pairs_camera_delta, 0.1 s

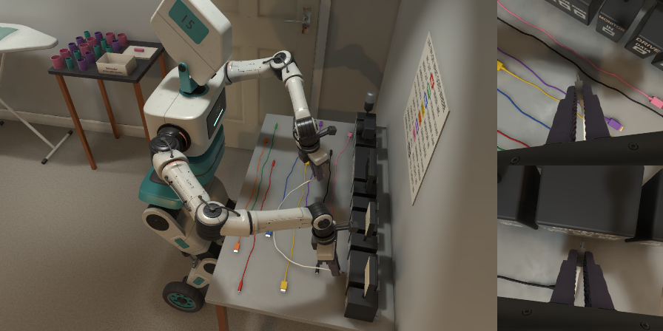R 277 333 1272, 30 74 60, -23 67 -71, 11. L 255 37 1467, 28 61 74, 45 60 -66, 11. Base. Camera 1159, -2 -74 -68

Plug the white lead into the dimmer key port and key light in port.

R: position x=+10 y=+1 z=-2 rotation rx=-0.2 ry=-0.1 rz=+0.0 grip=-11 | L: position x=+0 y=+0 z=+0 grip=-10 | base forward=+0 left=+0 turn_left=+0.0
